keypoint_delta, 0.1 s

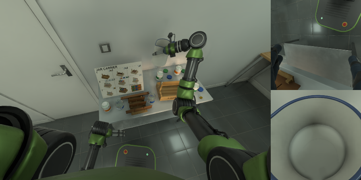R 176 412 595, -28 67 69, 93 0 37, 92, tips 0 -54 145, 12 55 147, -12 57 146. L -147 800 138, 48 88 3, -88 48 -7, 126, tips 0 75 145, 12 -74 147, -12 -74 147. Base. Head 6 55. Camera 858, 0 82 57, 100 0 0

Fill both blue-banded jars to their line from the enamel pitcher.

R498497498515500506488499495t500539494i500469498m500465498 L499500499500500501500500501 B476548456
